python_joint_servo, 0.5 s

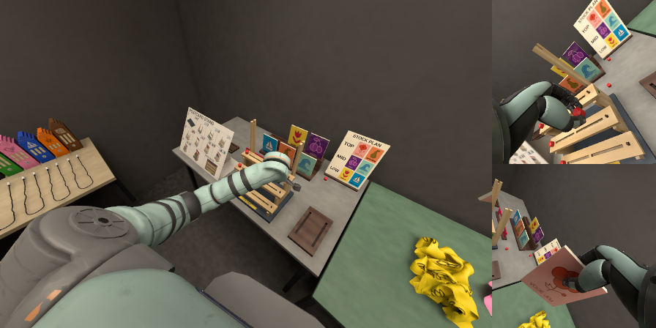R joints 65 95 -32 110 118 -83 48, 451 -330 579, 16 5 -99, 95 25 17, 3, tips 13 31 105, 21 46 106, 6 47 106. L joints 34 22 -33 104 41 -108 79, 506 120 243, 8 7 -99, -100 -2 -8, 11, tips 13 -28 104, 20 -50 105, 6 -51 105. Torso joints 411. Base. Head 28 44. Camera 69 38 746, 63 34 -70, 47 -88 0
right.servo_j([1.135, 1.654, -0.560, 1.924, 2.053, -1.441, 0.838])
right.gripper.move(0.003)
right.move_thumb(0.013, 0.031, 0.105)
right.move_index(0.021, 0.046, 0.106)
right.move_middle(0.006, 0.047, 0.106)
left.servo_j([0.594, 0.381, -0.582, 1.815, 0.717, -1.888, 1.375])
left.gripper.move(0.011)
left.move_thumb(0.013, -0.028, 0.104)
left.move_index(0.020, -0.050, 0.105)
left.move_middle(0.006, -0.051, 0.105)
torso.move(0.411)
base.move(0.000, 0.000, 0.000)
head.move(0.489, 0.772)

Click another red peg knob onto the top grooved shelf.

right.servo_j([1.136, 1.653, -0.560, 1.923, 2.053, -1.443, 0.838])
right.gripper.move(0.000)
right.move_thumb(0.014, 0.035, 0.104)
right.move_index(0.020, 0.044, 0.105)
right.move_middle(0.006, 0.045, 0.105)
left.servo_j([0.602, 0.236, -0.507, 1.770, 0.585, -2.063, 1.636])
left.gripper.move(0.000)
left.move_thumb(0.014, -0.035, 0.102)
left.move_index(0.019, -0.046, 0.104)
left.move_middle(0.005, -0.047, 0.103)
head.move(0.487, 0.772)
